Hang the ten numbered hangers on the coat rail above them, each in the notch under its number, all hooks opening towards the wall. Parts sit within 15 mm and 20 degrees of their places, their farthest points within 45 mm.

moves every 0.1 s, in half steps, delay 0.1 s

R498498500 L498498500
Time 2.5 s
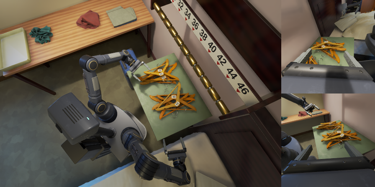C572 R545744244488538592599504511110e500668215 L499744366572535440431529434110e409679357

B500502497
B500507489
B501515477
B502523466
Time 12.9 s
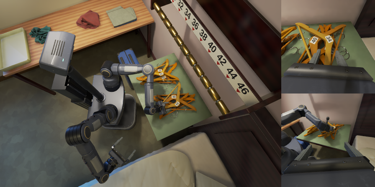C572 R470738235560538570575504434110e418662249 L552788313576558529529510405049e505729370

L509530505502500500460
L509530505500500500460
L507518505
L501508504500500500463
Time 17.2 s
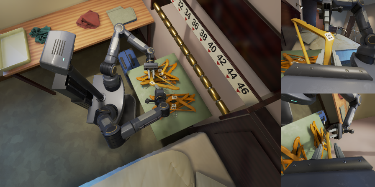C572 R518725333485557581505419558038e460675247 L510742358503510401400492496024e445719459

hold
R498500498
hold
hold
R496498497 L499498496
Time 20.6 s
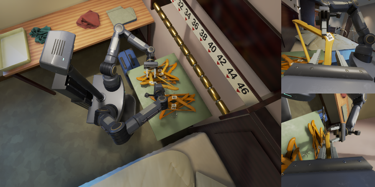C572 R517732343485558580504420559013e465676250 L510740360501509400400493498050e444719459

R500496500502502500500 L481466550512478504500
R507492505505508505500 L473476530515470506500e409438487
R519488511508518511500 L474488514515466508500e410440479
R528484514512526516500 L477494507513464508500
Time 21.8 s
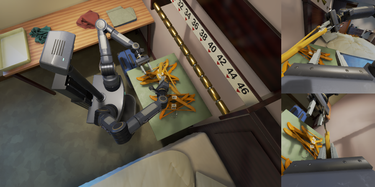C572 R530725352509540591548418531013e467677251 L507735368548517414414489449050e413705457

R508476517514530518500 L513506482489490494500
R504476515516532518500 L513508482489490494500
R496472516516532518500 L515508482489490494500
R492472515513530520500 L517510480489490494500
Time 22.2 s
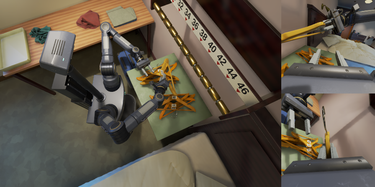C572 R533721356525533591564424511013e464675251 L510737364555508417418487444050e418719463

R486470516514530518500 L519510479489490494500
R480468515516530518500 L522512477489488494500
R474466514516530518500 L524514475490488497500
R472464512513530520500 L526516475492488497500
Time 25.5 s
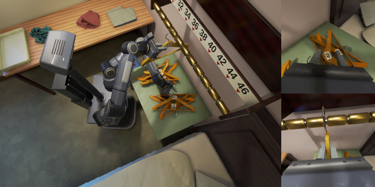C572 R530662371582544536540500409013e460666281 L563776334566567466451505413050e491721425

R530516514 L543530470526500516500
R523518509 L542528472526500516500
R517520507 L542526472524500516500
R510520503 L542528472526500516500
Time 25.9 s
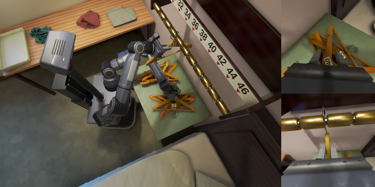C572 R537666374582544536541500409013e464669284 L572782329558579480449515415050e499720409

R506520501 L538528473524500516500
R500520502 L532530476520500513500
R498518502 L525530483515500508500
R496510499 L517532492
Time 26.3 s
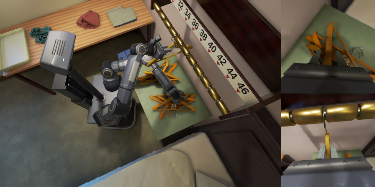C572 R538670375582544536540500409013e465670284 L580788323549587492447523418050e504725391

R496504499 L513532496502500500460
L508532499500500500460
L504530499500500500460
L502516500
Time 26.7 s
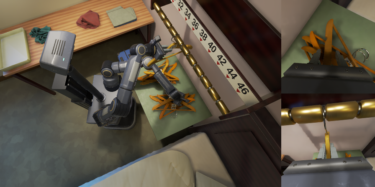C572 R538671375582543537540500409013e465670283 L583795323548588494447524419050e505729385

L500504500500500500460
L498498500500500500468
hold
hold
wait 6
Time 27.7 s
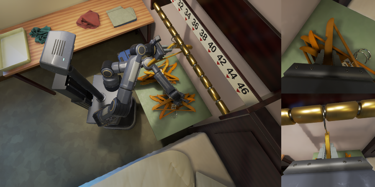C572 R538671375582544536540500409013e465670283 L583797322548588494447524419026e505731385

L498496502
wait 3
R498498500500500500500
hold
hold
R496498499
R496498499500500500530
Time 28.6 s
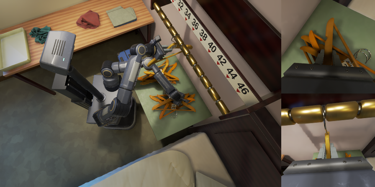C572 R538671375582544536540500409013e465670283 L583797323548588494447524419026e505731385

L496480497
L494456497498498500500
L492428497498498502500
L490412497497498504500
L488406500493496505500
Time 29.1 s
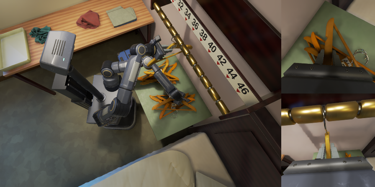C572 R538670375582544536540500409025e465670283 L582789322548588494448523418026e505727386

R496500497 L481410507491494507500
R481500491 L471424520484488510500
R458500482498500502500 L461442531476484515500
R431498472492500501500 L456464540471482518500
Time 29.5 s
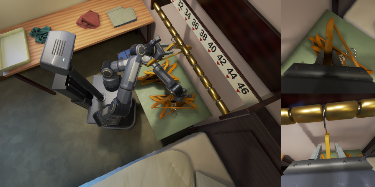C572 R537671374582544536540500409043e464669283 L579772324544589490450515415026e502718390

R414500465484498498500 L455474542471482518500
R410506467474494496500 L454482542471480520500
R419512470468492497500 L455482542471482520500
R425518475462490497500 L455482544471482520500
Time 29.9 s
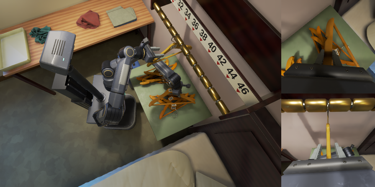C572 R522671368582546533542490410043e456665275 L570766332535591477462492408026e498715405

R429518476462490497500 L455482542471482518500e471514575
R431520474460490496500 L454482542471480520500
R437524475462492497500 L455480542471480520500
R447532476462492497500 L458480540471482518500
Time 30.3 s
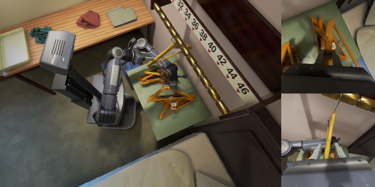C572 R507675363581552526548466419043e450662272 L561762341527589462477468408026e492717420

R455540477462492497494 L456480540471482518500
R467546479462490495500 L458480538473482516500
R475554478462490495500 L462482537475484517500
R485560478462492497500 L470484528480488513500
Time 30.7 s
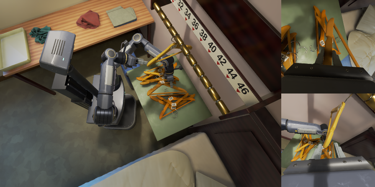C572 R498683359582555517551444434037e447661271 L553759350523583449494448414026e484719434

R493564481462492497500 L477488519484490510500
R501570482462490497500 L484492510491494507500
R506572485462490497500 L493496505495498503500
R510568487462492497500 L498498500
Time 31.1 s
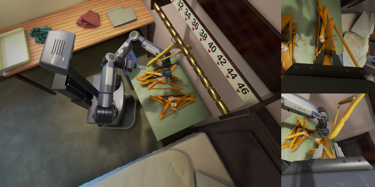C572 R497696355583556507553428455037e448661272 L548756354521578441505439421026e478721441

R511566492460492496500
R513562494462490495500
R515560496462490495500
R516556498462490495500e535518537
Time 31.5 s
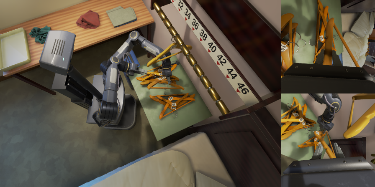C572 R500710354584554498552417480037e452663278 L548756355520578441505439421026e478721441

R518552501462492497500
R520552503462490497500
R521548505462490495500
R521546505462490495500
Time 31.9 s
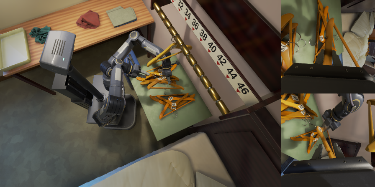C572 R504721354586549489550414507037e459666287 L548757355520578441505439421026e478721441

R523546507462492495500
R523544507464492497500
R525544510464490497500
R523540507464490495500
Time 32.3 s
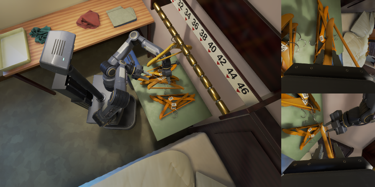C572 R509731356589543482546418533037e464671296 L548756355520578441505439421026e478721441

R521538507466492495500
R515530506472494496500
R512522504480494497500
R506512501488496498500
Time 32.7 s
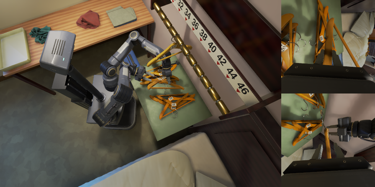C572 R514739358591536478542427554037e467676305 L548757355520578441505439421026e478721441

hold
hold
hold
hold
R515504494502500498500
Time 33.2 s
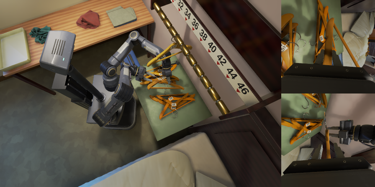C572 R515741358592534478540430558037e468677307 L548756355520578441505439421026e478721441

R530512488
R543518484502498498500
R542516486502498498462
R538514489
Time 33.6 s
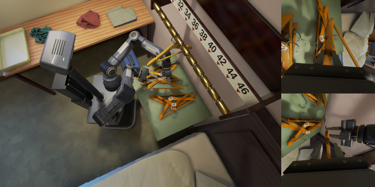C572 R521744356592533479539428558037e470678305 L548757355520578441505439421026e478721441

R530510490
R517506494
R505500497
hold
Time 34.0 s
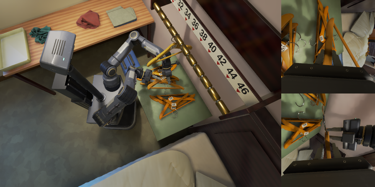C572 R527746355592533479539428558019e472680304 L548757355520578441505439421026e478721441

hold
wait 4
R498496498
hold
hold
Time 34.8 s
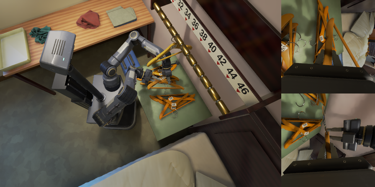C572 R527746355592533479539428558013e472680304 L548756355521578441505439421026e478721441

hold
L496500497500500500523
hold
hold
L498498498
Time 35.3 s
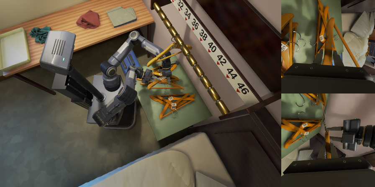C572 R527745355592533479539428557013e472680304 L548757355520578441505439421041e478721441

hold
hold
L499488506
L501472520
L505456537503500496500
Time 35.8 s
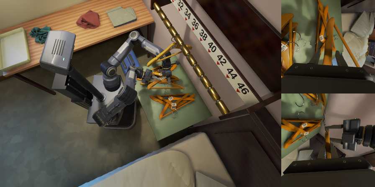C572 R527745355592533479539428557013e472680304 L548756355520578441505439421049e478721441

L505450547508498489500
R495492491504502501500 L503458547515498480500
R493482479512504502500e502490472 L496480540520498473500
R489470462520506503500 L494498529522498471500e463472517
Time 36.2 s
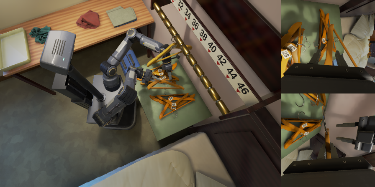C572 R527745354592534479539428557013e472679303 L549747364527579445502442418049e473716443

R487460448528508502500 L492504527524498471500e463476517
R486454441532510503500 L490506527522498471500
R487450439536512505500 L488506529520496475500
R488450444536512505500 L486508526515496480500
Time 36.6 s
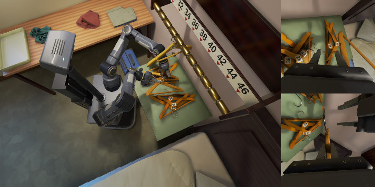C572 R525738345590540482544420540013e469673290 L548748370544580458492457410049e465710447

R491448448536512505500 L487506522512498484500
R495448453536512505500 L483508522510500487500
R498446457536510505500 L478512523508498489500
R502446462536510505500 L474514525508498489500
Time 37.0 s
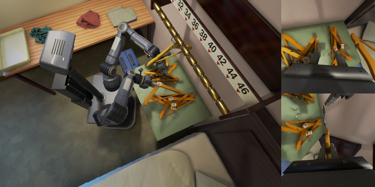C572 R523728335586549486550415514013e460667273 L545750376554577466489467406049e457706449

R503444466536512503500 L472516524508498489500
R506444473536512503500 L470518524508500489500
R509446479536512505500 L471518522507500491500
R513444482538512505500 L471518522507500491500
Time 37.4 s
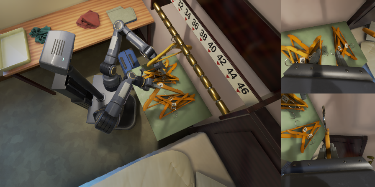C572 R524717328584554493553416489013e449663262 L540753381561574471487473405049e449704452

R514444484536510505500 L471518520507498491500
R516444484536510503500 L471518520507498491500e467498507
R518442486536512503500 L471518520507500491500e466502509
R520444489536512503500 L471518520507500493500e466502509
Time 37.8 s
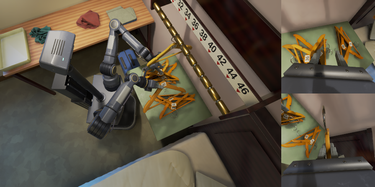C572 R527706325581559502555425463013e442662256 L535757386566571475487479403049e441703454

R522444491538512505500 L471518520507500493500e467500507
R522446491536510505500 L471516518507500493500e469504508
R523444493536510503500 L469516518507498491500
R525444496538512503500 L469518518507498491500
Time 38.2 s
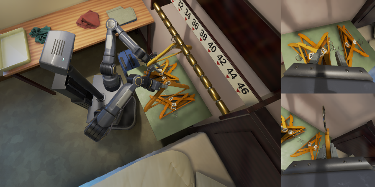C572 R532696323579561511554440441013e439663254 L529761390569569479486484402049e434703456

R527446496538512503500 L471518518505500493500
R529444498538512503500 L471520518505500493500
R527442498536510503500 L471518518507500493500
R524440499536510503500 L469518518507498493500
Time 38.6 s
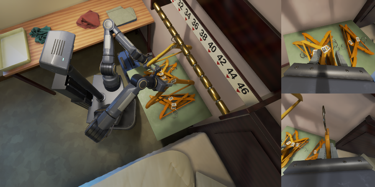C572 R538684323578559520550461423013e441663253 L523765394573566482485489402049e427706458

R524436499538512503500 L471516520507498491500
R522436503536510501500 L471518518507500491500
R518434505534510501500 L471518518507500493500
R514440504528508500500 L471518518505500493500
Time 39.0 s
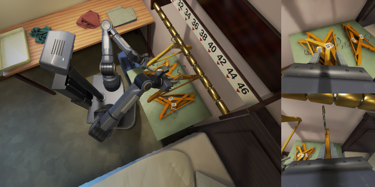C572 R544672323578555529545484412013e444664254 L517769398577562486486495401049e420712460

R508452503522506499500 L473516516505498493500
R504470503514504498500 L478512511505500495500
R500484500508502499500
hold
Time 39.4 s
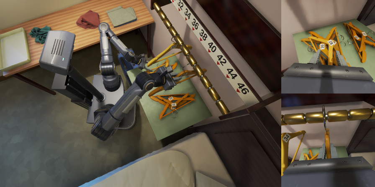C572 R546663324580550534540499409013e447665255 L512773401580559488486500401049e412718462

hold
L498498500
R496496497
hold
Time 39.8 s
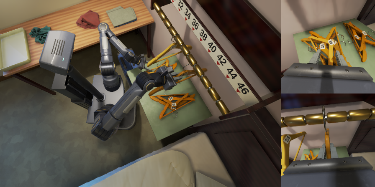C572 R546662324580550535540500408013e447665255 L512773401580559488486500401049e412718462

R508498503 L501506496496500501500
R527498510 L507518491490500503500
R538502516 L514534486481500505500
R538508518 L517544480477500507500
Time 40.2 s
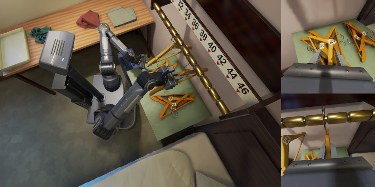C572 R549662325580550535540500408013e450665256 L513774401580559486486496401049e413721463

R531514513 L517548478475500508500
R523516509 L517546480479502507500e521562509
R516518504 L514542484485502504500e520558505
R510520503 L512538490492500503500e518552503
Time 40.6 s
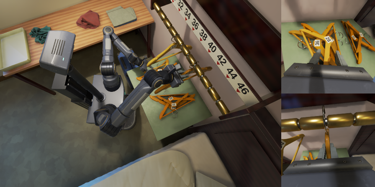C572 R556665329580550535540500408013e456668259 L517784397576560476486479403049e418733465

R506522501 L511534492496500501460
R502522500 L511530494500500500460
R498516498 L507522495500500500460
L502508498500500500460
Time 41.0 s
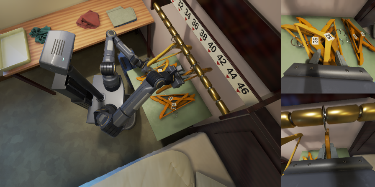C572 R558670330580550535540500408013e457668259 L520792395576560473486475404044e421743465

R496500497 L498502500500500500470
L498498498
L498498498
hold
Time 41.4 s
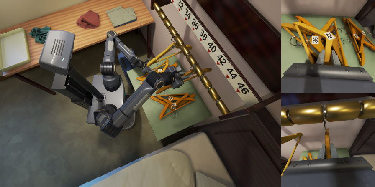C572 R558671329580549535540500408013e457668259 L520793395575560473486475404021e421744465

hold
R498500498500500502530 L496474497500502498500
L495448495501506496500
L493424493501512496500
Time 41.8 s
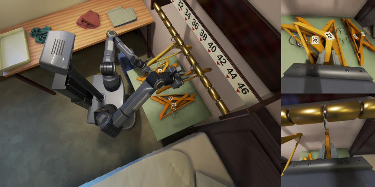C572 R558671329580549535540500408015e457668259 L520790395576560473485475404021e421743465

L491414491501516494500
L492420487501524490500
R492498497 L494432483502530488500
R475496488 L501454482500534486500
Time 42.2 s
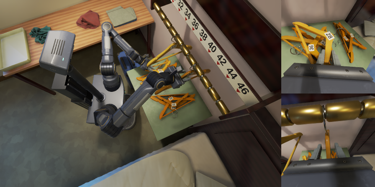C572 R558671329579550535540500408043e457668259 L518775393574556463471477407021e419717462

R454492481498500498500 L505470482500536486500
R432492480493494493500 L504480484500536486500
R423494489488490488500 L502480484500536486500
R431502500480486483500 L501484482500538486500
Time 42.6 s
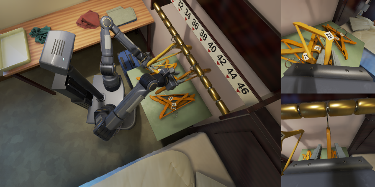C572 R548670327580548535542496409043e449665255 L520769390567550445446481418021e426689448

R447508517477482480500 L498486484500536486500
R458514524475480480500 L500488484502536486500
R458516526475480478500 L500486484502536486500
R454522526473480476500 L501486482500538486500
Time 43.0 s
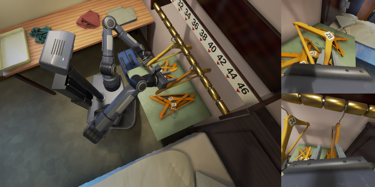C572 R538672330582543538551476417043e438663252 L520767387555545429426488434021e432687446

R450530525473480478500 L498486484500538486500
R452536525475480478500 L498486484500536486500
R450542527475480478494 L498486486500536486500
R448550527475480478500 L500486486500536486500
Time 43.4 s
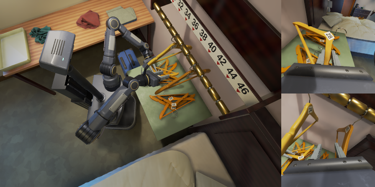C572 R528678336583537542555452432043e430661251 L520764384538540417410496457021e438690446

R447554529475480478500 L500486486500536486500
R447558529475480478500 L498486486500538486500
R447560529475480478500 L498486486500536486500
R448562527475480478500 L498488488502536486500
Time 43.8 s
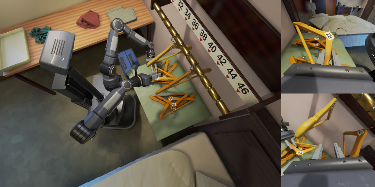C572 R518690342582532547555433450037e424661251 L520762381518538409402505482021e446694447

R448564527473480478500 L498488486502536486500
R452562525473480476500 L498488488500538488500e540528500
R458560522475480476500 L498488488500538488500e541530498
R463560519475480478500 L497488490500536486500e541528494
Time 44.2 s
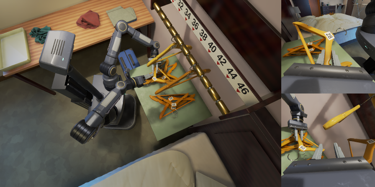C572 R508703348580528553548417472037e425661252 L520760379497537407401514508021e453698447

R467558515475480478500 L497486490500536486500e540522490
R470560514473480476500 L497486490500536486500e544522488
R474560510473480476500 L499488490500536486500
R478560509475480478500 L499488490500536486500
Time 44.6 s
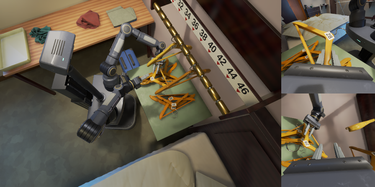C572 R502715351577525559536407494037e432661253 L520758377477539411409523533021e462703445

R483560506475480478500e564516503 L497488490500536488500
R488560502475480478500e568520504 L497488492500538488500
R490556501475482478500e564522505 L499490492500536488500
R492558499473482476500e562522507 L499490492500536486500
